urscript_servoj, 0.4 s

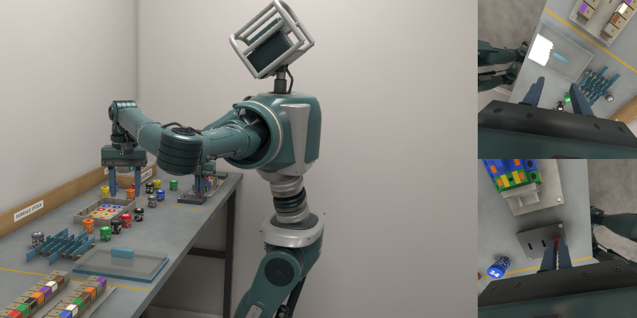R joints 89 49 -110 119 -101 72 -27, 371 -187 920, -1 1 -100, -99 -16 1, 6. L joints 125 87 -115 125 -83 98 -26, 327 370 1080, -1 0 -100, 90 43 -1, 50. Torso joints 460. Base. Camera -358 1384 1457, 34 -91 -23, -93 -35 4
servoj([1.5517, 0.8627, -1.9235, 2.0830, -1.7570, 1.2549, -0.4784]) # right
rq_move(242) # right
servoj([2.1794, 1.5189, -2.0041, 2.1828, -1.4409, 1.7071, -0.4603]) # left
rq_move(140) # left
set_torso([0.460])
set_base([0.000, 0.000, 0.0000])

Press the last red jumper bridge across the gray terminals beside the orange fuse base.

servoj([1.6852, 1.0030, -1.8334, 2.1094, -1.5932, 1.3928, -0.6368]) # right
rq_move(255) # right
servoj([2.1795, 1.5168, -2.0039, 2.1832, -1.4401, 1.7071, -0.4582]) # left
set_base([0.000, 0.000, -0.0003])
